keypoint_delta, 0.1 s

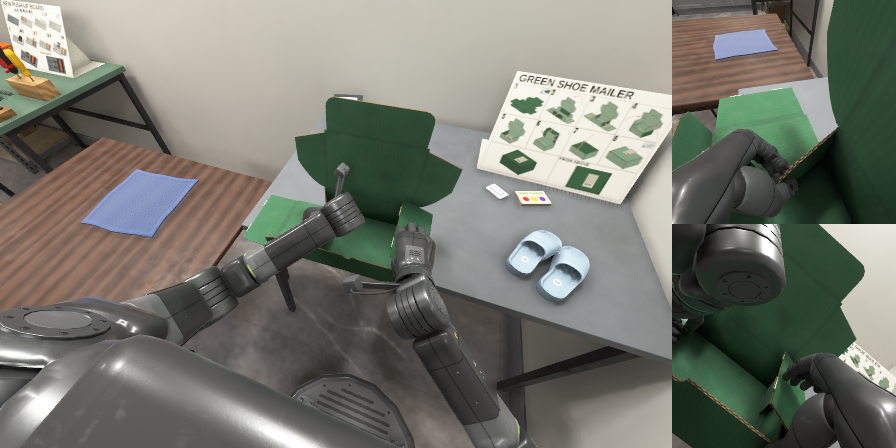R 142 523 322, 10 90 42, 20 -44 88, 85, tips 15 -4 124, 21 96 125, 4 96 125, -13 97 121, -27 96 106. L -27 589 470, 31 84 45, 95 -22 -24, 0, tips 20 -44 123, 20 -57 125, 5 -56 125, -12 -46 119, -28 -53 109. Base. Head 20 51. Camera 625, -1 79 62, 100 1 0

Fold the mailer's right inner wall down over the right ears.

R511500519488498485490516483t500501500i500501500m500500500r501500501l500502500 L500510499504500496504501496t501464477i500523489m500513494r500500500l500500500 B500500500 E501499
